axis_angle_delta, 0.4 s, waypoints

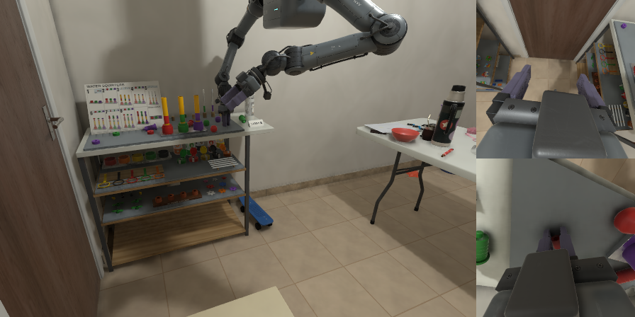R 239 -329 847, 0 0 -100, 79 61 0, 20. L 357 320 1123, 78 0 -62, 0 -100 0, 94. Base. Camera 539 1242 1326, -21 -89 -41, -97 23 0

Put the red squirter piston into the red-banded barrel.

right position: 2.6 -0.4 9.5; rotation: 0.66 0.43 -0.62 15.3; gripper: 0.0
base: 0.0 0.0 0.0
